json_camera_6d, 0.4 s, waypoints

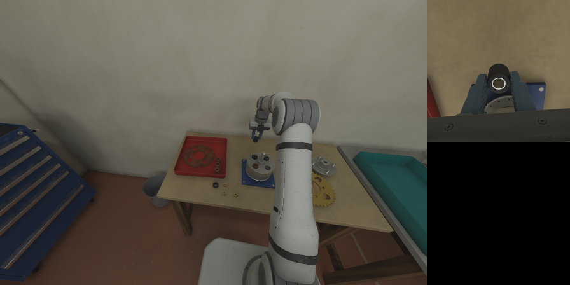R 261 -32 878, 0 74 68, 100 6 -7, 29. Base. Head 10 42. Camera 703, 0 -74 -67
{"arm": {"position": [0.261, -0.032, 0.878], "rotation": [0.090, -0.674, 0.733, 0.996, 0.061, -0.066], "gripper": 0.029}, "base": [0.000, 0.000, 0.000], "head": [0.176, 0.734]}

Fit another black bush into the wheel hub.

{"arm": {"position": [0.275, -0.010, 0.731], "rotation": [0.022, -0.675, 0.738, 1.000, 0.015, -0.016], "gripper": 0.000}, "base": [0.000, 0.000, 0.000], "head": [0.174, 0.732]}
